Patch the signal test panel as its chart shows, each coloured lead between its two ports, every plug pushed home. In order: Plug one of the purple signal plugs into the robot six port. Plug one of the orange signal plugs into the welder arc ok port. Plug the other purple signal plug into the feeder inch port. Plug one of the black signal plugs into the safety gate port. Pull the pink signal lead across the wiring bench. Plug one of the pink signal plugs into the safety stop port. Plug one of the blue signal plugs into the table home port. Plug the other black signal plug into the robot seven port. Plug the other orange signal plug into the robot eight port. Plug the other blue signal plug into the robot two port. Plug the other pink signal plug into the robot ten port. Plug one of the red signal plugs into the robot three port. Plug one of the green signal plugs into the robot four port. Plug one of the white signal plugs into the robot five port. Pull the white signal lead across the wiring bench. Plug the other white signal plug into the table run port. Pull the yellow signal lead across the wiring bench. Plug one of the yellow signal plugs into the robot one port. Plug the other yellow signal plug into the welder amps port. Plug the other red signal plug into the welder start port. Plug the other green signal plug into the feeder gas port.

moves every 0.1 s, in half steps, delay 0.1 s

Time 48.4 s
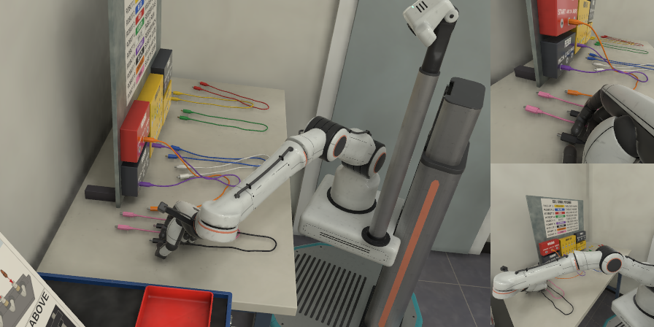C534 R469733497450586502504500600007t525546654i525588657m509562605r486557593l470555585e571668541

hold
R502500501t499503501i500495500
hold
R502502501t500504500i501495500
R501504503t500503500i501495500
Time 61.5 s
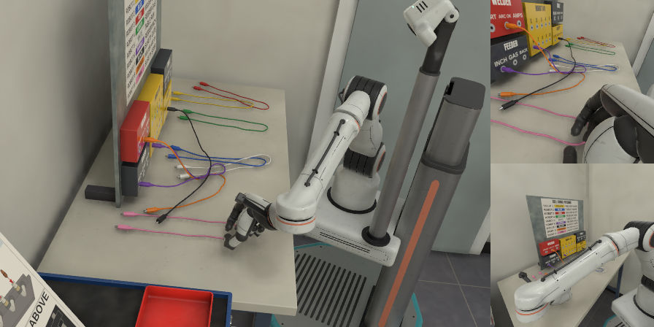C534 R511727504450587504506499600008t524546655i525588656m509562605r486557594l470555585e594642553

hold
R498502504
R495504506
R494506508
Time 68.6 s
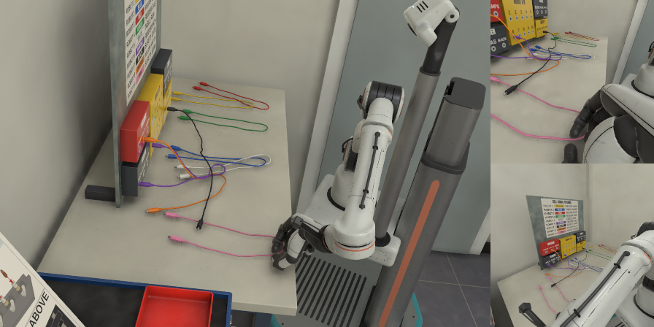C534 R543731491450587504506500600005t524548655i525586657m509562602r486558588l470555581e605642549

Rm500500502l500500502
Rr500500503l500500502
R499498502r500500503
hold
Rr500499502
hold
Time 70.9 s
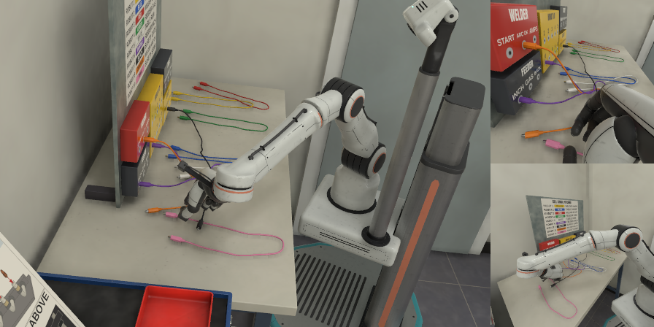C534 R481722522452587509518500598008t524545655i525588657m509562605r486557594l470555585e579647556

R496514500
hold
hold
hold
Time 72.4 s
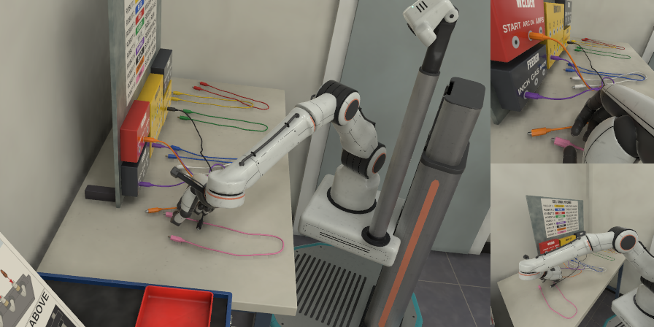C534 R477727523451587508517500599008t524545655i525588657m509562605r486557594l470555585e577649556

R493506505499498502500
R496506505
R496506503500498500500
R496508503
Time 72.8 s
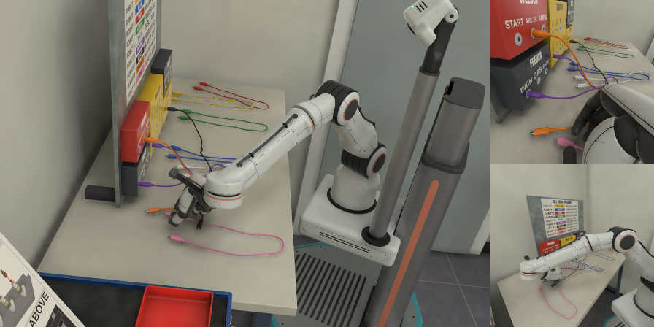C534 R475729524450586508515500599008t524545655i525588657m509562605r486557594l470555585e577649556

R498508504
R499508502
R499506502
R499506502
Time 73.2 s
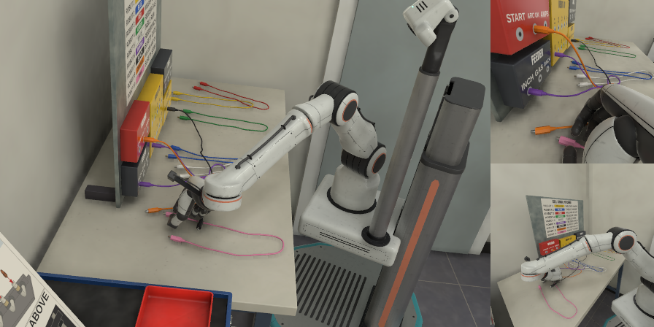C534 R474731524451587508515500599008t524545655i525588657m509562605r486557594l470555585e576650556

R501504503
R502504501
R502504501
R502506501
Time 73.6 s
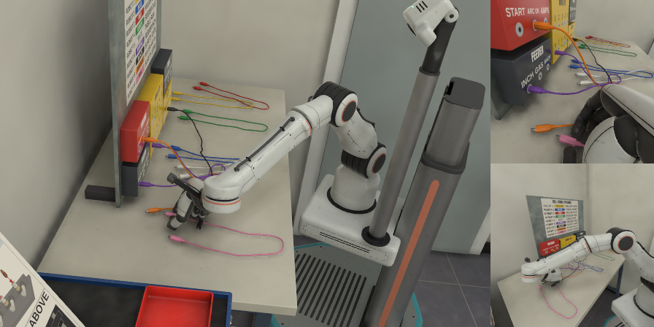C534 R474733524451587507515500599008t525546655i525588657m509562605r486557594l470555585e576650556

R502498501
hold
Rt499500500
hold
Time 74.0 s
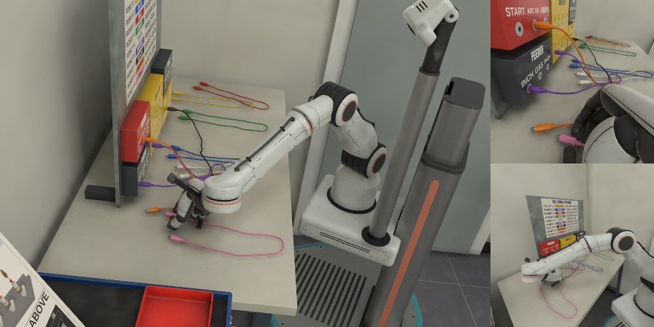C534 R474733524451587507515500599008t525546655i525588656m509562605r486557594l470555585e576650556

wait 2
R501500503t499502500i500498500
Rt500505500i501495500
R501502503
Ri500495500
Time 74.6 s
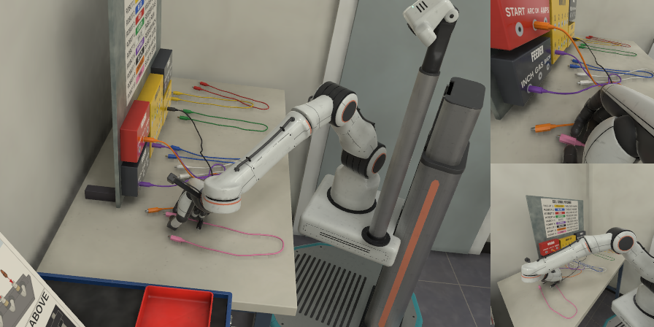C534 R474733524451587507515500599005t524548654i525586657m509562605r486557594l470555585e576650556

Rt499502500i500495500
Ri500498500
Rt500501499i501497498r500500499l501500499
Rt501507497i502491496m500500496r500500496l501501497
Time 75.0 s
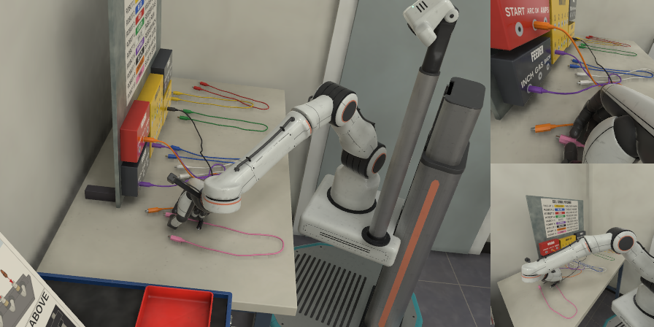C534 R474733524451587507515500599000t525551654i526582657m509562605r486557594l470555585e576650556

R504486500t501513494i502486493r500500496l501501496
R508468502t501514494i502486493m500500495r500500496l501501496
R508444506t501510496i502490495m500500495r500500496l501501496
R509430513503500499500t500506498i501495498r500500496
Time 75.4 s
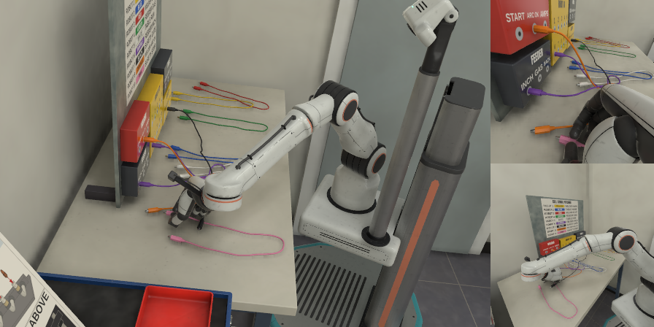C534 R475730524450587507515500599000t525552654i526579656m509562601r486557590l470556581e577649556

R506414521i501494497m500500496r500501496l500501497
R501408530504500500500t501508496i501492496m500500496r500501496l500501497
R499404535507500499500t502510496i502490495m500500496r499501496l500501497
R499406539507500499500t502511495i502489494m500500496r499501496l500501497
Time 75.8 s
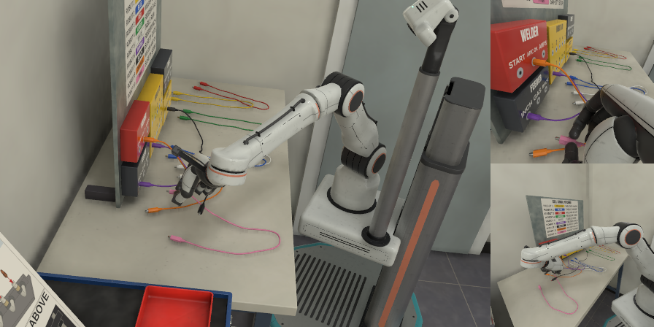C534 R476712528451587509514498599000t524551654i526579656m509562595r486558584l470558576e580644561

R498412550507500499500t502512494i502488493m500501496l500501497
R497420565t502514493i503487492r500502498l500501498
R497436579506500501500i503487493m500502498
R496450589507500499500t502515493i502486493m500501499r500502499
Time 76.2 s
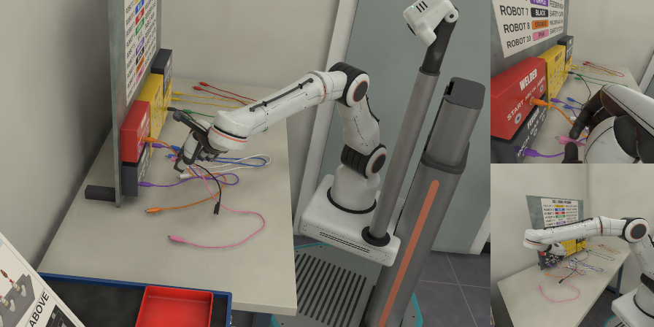C534 R476693539452587512513494599000t525552654i527579656m509563590r486559580l469559573e584639567

R495464596507500499500
R496476598507500499500
R497486601506500501500
R497494606506500501500
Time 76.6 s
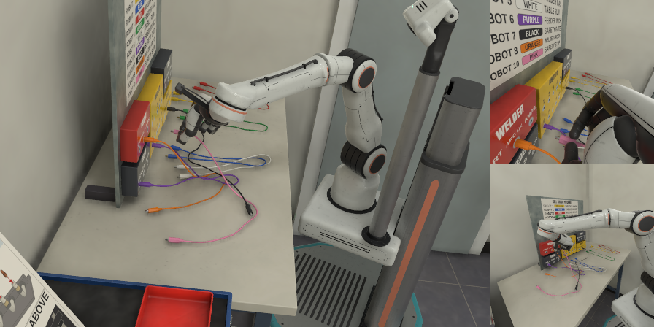C534 R475685560452587515512490599000t524552654i526579656m509564589r486561580l469559572e590633578

R496498603507500499500
R496498605
R498498604504502500500
R498500604504502500500
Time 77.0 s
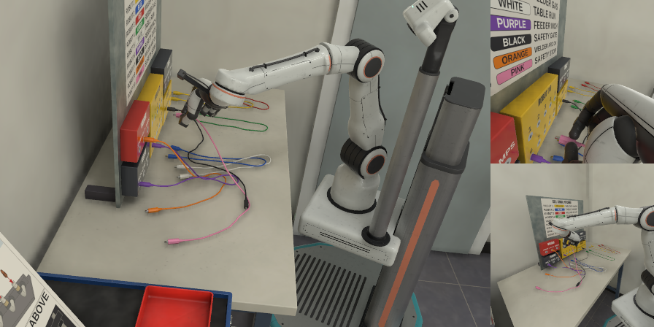C534 R474684583453586517511486598000t524552654i526579656m509564589r486561580l469559572e596629587

R496500603507500499500
R496502603507500499500
R497506601506500501500
R498512599506500501500
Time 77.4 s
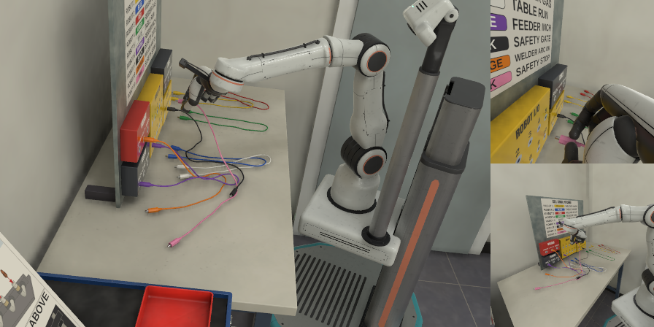C534 R473684605454586520510483598000t524552654i526579656m509564589r486561580l469559572e601627593

R497524601506500501500
R497534597506502501500
R499552584507502499500
R498566572507500499500
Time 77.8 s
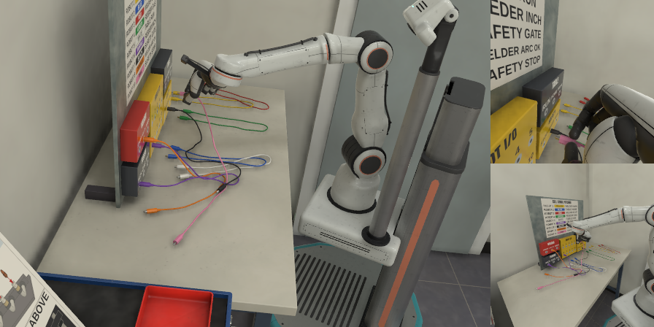C534 R472689627454586523510479597000t524552654i526579656m509564589r486561580l469559572e603626597

R498580559507500499500
R497588547506500501500
R491588536506500501500
R483578525
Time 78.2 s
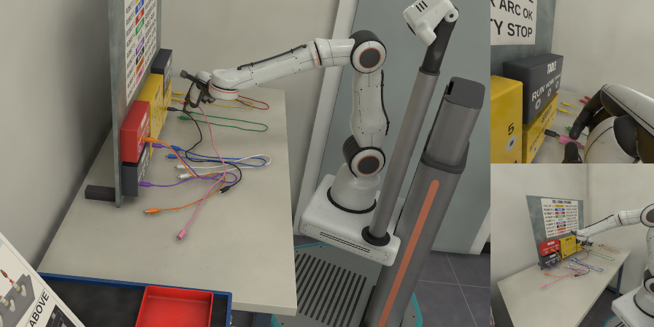C534 R471706641454585527509475596000t524552654i526579656m509564589r486561580l469559572e599627598

R480558513
R481542506502500501500
R490518502
Rt501513494i502488493r499501499
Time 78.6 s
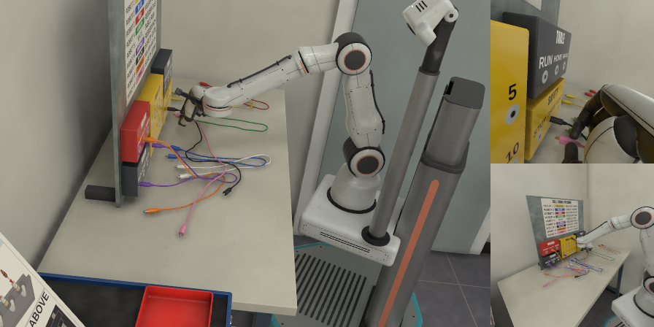C534 R467720645454584528509473596000t524552654i526579656m509564589r486561580l469559572e590630598

R503498499t501511495i502489494
Rt501507497i501493497m500500499l500500499
R500500500i501494497
R494498499498498499500t501507497
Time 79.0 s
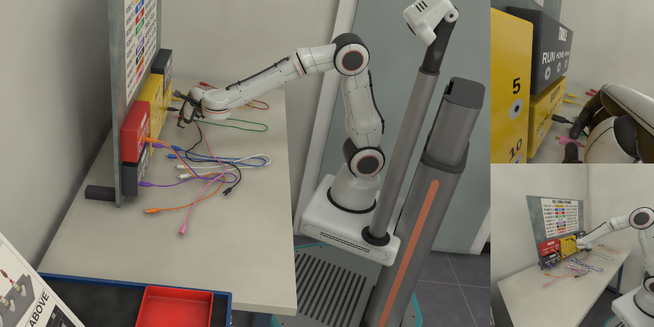C534 R467721645454584529509473596000t524551654i526579656m509564589r485561579l469559572e589630598

R486496497499498497500m500500501l501500500
R480494499501498498500
R480498499
R484498501
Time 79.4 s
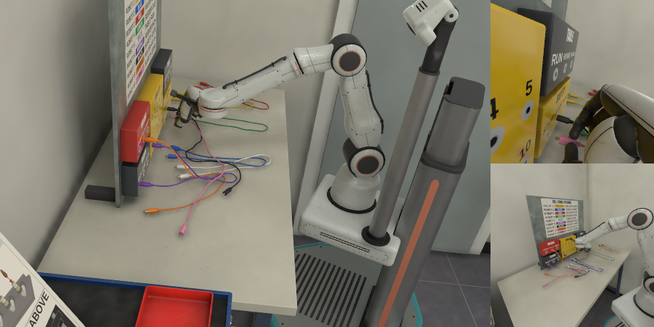C534 R464720644455585528508473596000t524551654i526579657m509564589r485561579l469560572e587631598

R488498501
R490496502
R493498501
hold
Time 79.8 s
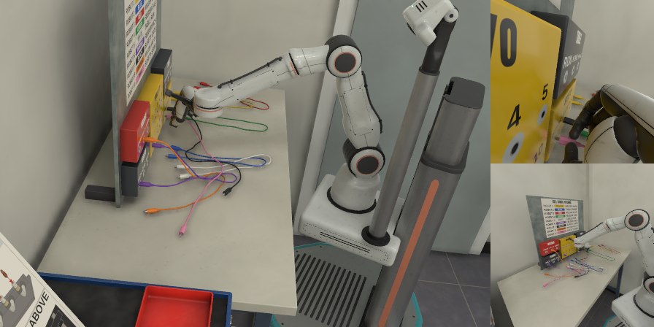C534 R460720644455585528508472596000t524552654i526579657m509564589r485561579l469560572e584632598

Rt501508497i502492496
Rt501510496i502490495
Rt501511495i502489494
Rt502514493i503486492r500500501l501500501
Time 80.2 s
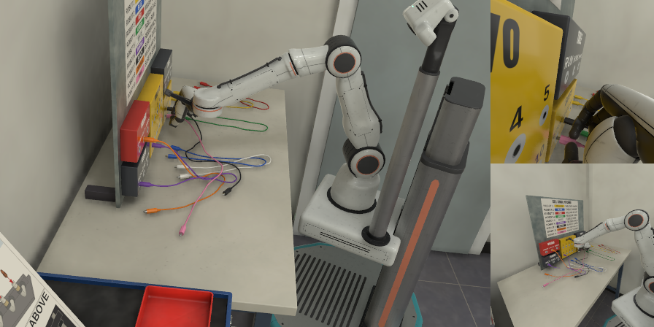C534 R460720644455585528508472596000t524552654i526579657m509564589r485561579l469560572e584632598

R498498499t503521489i504479487m500500501
Rt504522488i504478486
R496498498t503522488r500500499
R495498497m500500499
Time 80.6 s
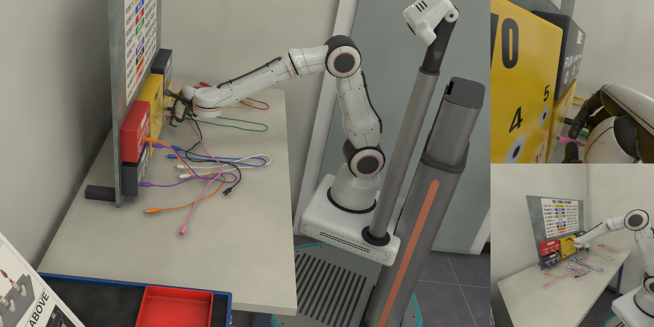C534 R460720644455585528508473596000t524552654i527579657m509564590r486561580l469560572e584632598

R493498496
R491498496500498500500
R490498497
R488498497
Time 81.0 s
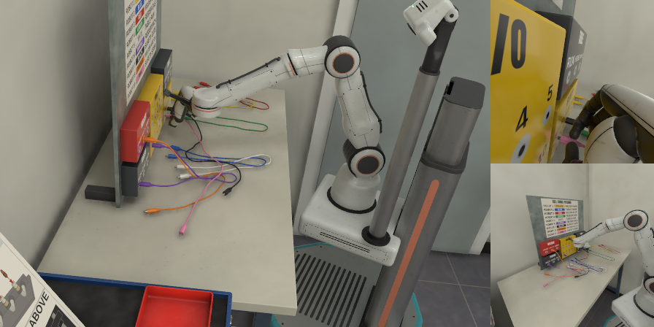C534 R459720644455585528508473596000t524553654i526579656m509564589r486561579l469559572e583633598

R486498497
R482498496
R484500497
R484498497
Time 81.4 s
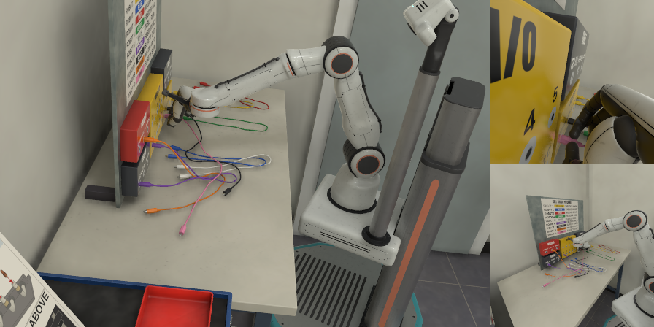C534 R458720644455585528508473596000t523553654i526580656m509564589r486561579l469559572e582633598

hold
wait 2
R489498495t502511495i502488494
R494498495t501500500i500499500
R497498496t500499500i500501500
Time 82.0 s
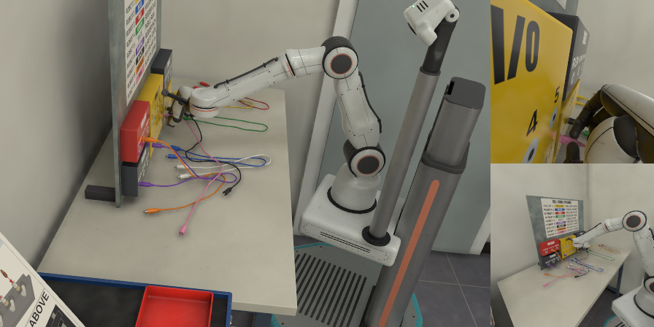C534 R457720644455585528508473596000t522553654i526580657m509564589r486561579l469559572e581633598

R500500496t500498500i500501500
Rt500497500i500501499
R505498498t500497500i500501499
R517490497t501495500i499505499m500498506r500497504l501497503
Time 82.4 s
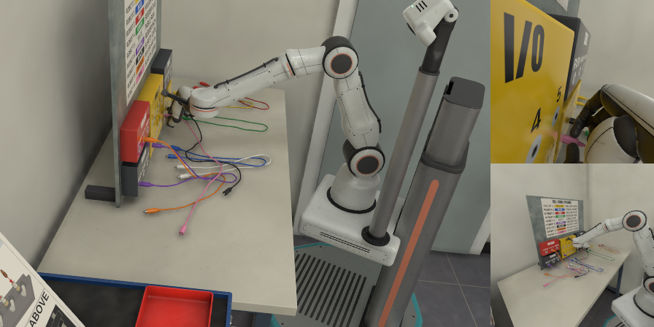C534 R457720644455585528507473596001t522551654i525583657m509564589r486561579l469559572e582633598

R533482492t501496501i499505500m500497510r500495505l501497505
R544474479497502501500t502497501m500498511r500498508l501498508
R545470462496502500500i500501500m500500509r500499505l501499506
R535476437491502500500i500499500m500500503r500500504l501499505
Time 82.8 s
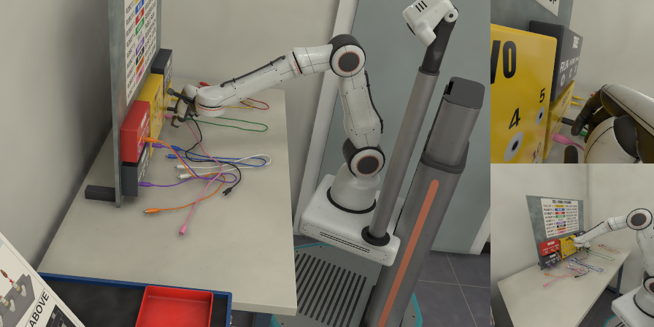C534 R463717641455585527508473596007t523546654i525589657m509561599r486557586l469556578e588631597

R524488418488506501500m500500503r500500503
R515492410486506502500m500501503r500500503l500500503
R512494408486506502500r500500503
R514494407486504502500r500500503
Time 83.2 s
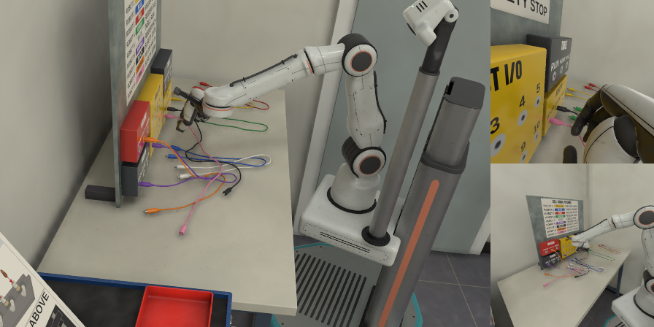C534 R468714624454586522511480597008t524546655i525588657m509561604r486557591l470555583e593629595

R515498405483504503500
R516504408483506503500
R515514414483506503500
R503536439484504501500
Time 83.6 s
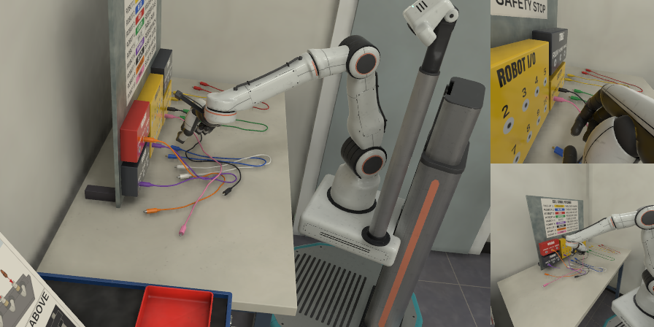C534 R471714604452586516516491598008t524546655i525588657m509562605r486557594l470555584e593629591

R493554470488502501500
R487550489493500501500
R490538497
R495520502
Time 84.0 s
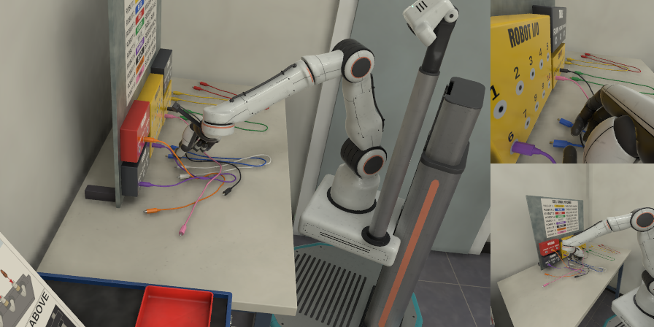C534 R470723594451587510519499598008t524546655i525588657m509562605r486557594l470555584e589631588

hold
hold
R501498503
R499502506498498499500
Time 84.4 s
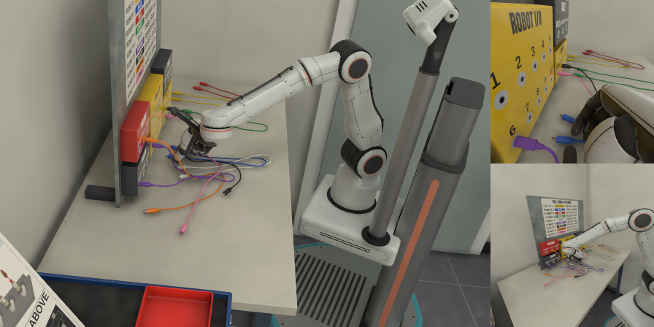C534 R469726594451587509518500598008t524546655i525588657m509562605r486557594l470555584e588632587

R496504507499494497500
R496504507499494497500
R496504507499494497500
R497506510499494497500
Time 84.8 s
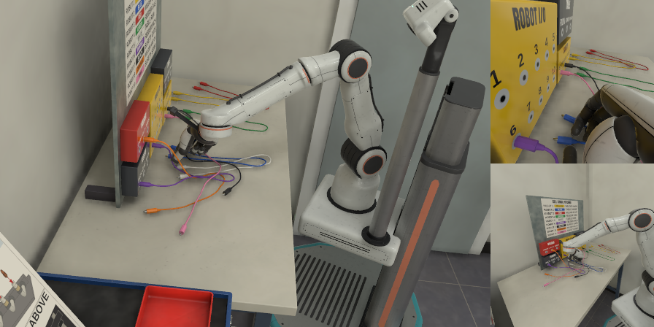C534 R468727595452588507515500599008t524546655i525588657m509562605r486557594l470555584e588631588

R496506509499494497500
R496506507499494497500
R497506505501494498500
R497508505501496498500
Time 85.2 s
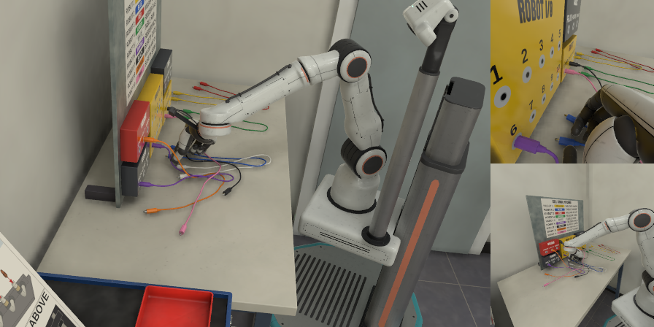C534 R467729597454589504511501599008t524546655i525588657m509562605r486557594l470555584e587631589

R497510501
R498510499
R499508497
R501506498
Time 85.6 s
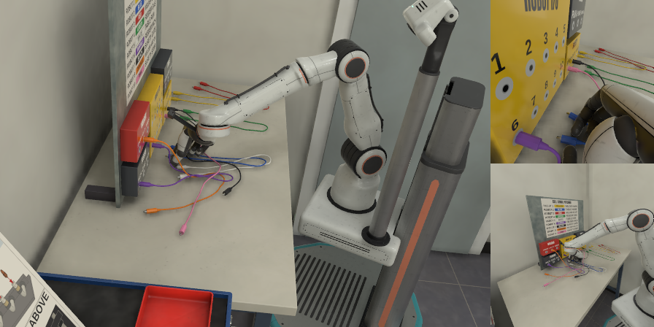C534 R466731597455589504509500600008t524546655i525588657m509562605r486557594l470555584e586632589

R500504500
R500506500
R500506500
R502506501
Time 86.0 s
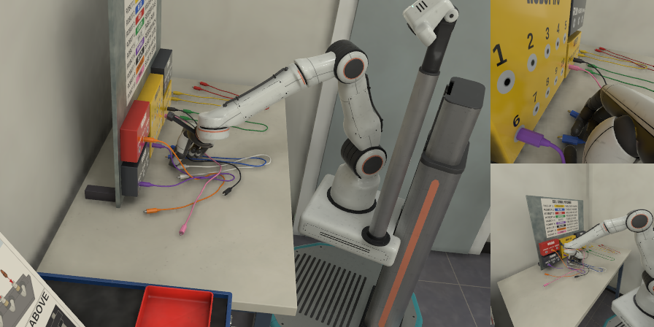C534 R466732597455589504509500600008t525546655i525588657m509562605r486557594l470555584e585632588

R502506501
R502498501
hold
Rt499500500
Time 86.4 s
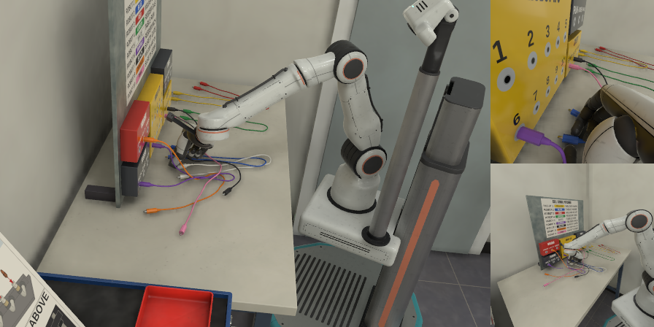C534 R466733597455589504509500600008t525546654i525588656m509562605r486557594l470555584e585632588

hold
hold
Ri500499500
Rt500505500i501495500
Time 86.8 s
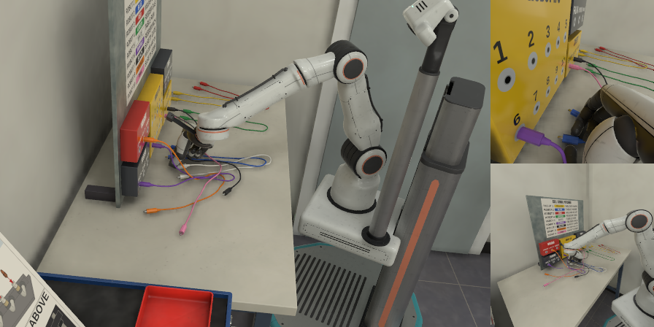C534 R466733597455589504509500600008t524546654i525588657m509562605r486557594l470555584e585632588

R504500500
R506502501i501495500
Rt499503500i500495500
R504502502i500498500
